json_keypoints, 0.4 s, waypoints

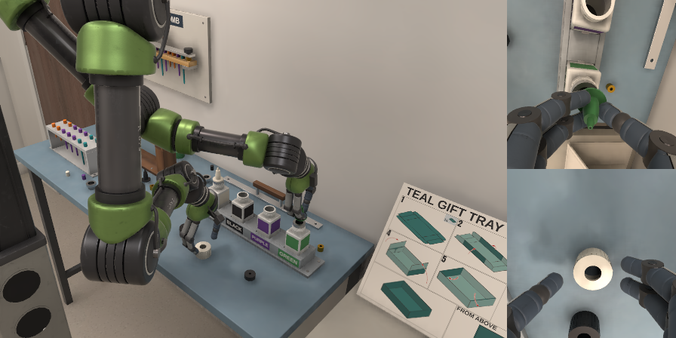R 333 -88 48, 0 0 -100, -100 3 0, 56, tips 0 -37 146, 12 37 147, -12 36 147. L 495 -284 163, 17 2 -98, 98 7 17, 6, tips 0 15 145, 12 -10 146, -12 -7 147. Base. Camera -260 -781 804, 65 57 -50, 67 -74 3
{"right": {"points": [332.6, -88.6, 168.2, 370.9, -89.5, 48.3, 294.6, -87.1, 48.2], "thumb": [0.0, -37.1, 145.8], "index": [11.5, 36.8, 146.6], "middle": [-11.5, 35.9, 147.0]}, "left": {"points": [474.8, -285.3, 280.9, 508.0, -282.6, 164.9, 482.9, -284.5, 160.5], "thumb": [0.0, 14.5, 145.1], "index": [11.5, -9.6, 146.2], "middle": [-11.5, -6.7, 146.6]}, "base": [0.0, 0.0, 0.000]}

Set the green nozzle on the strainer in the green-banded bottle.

{"right": {"points": [332.7, -86.3, 168.7, 371.3, -87.4, 48.8, 294.4, -85.0, 48.7], "thumb": [0.0, -37.4, 145.8], "index": [11.5, 36.9, 146.4], "middle": [-11.5, 36.2, 147.0]}, "left": {"points": [475.6, -283.4, 281.6, 506.1, -280.9, 165.2, 486.5, -282.4, 161.7], "thumb": [0.0, 9.9, 143.4], "index": [11.5, -7.3, 145.2], "middle": [-11.5, -2.2, 145.0]}, "base": [0.0, 0.1, 0.000]}
